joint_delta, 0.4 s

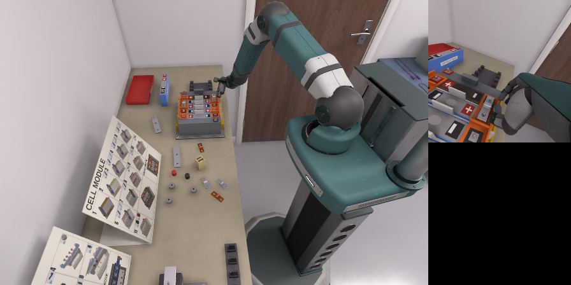R joints 79 65 91 -19 36, 217 -630 110, 38 -12 -92, -28 -96 0, 4, tips 18 33 106, 18 61 108, 6 43 74. Torso joints 845. Base. Camera 495 425 936, -16 -65 -74, -97 25 -1

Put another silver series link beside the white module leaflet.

R492516478506499499t500500500i500500500m500500500 B500500500
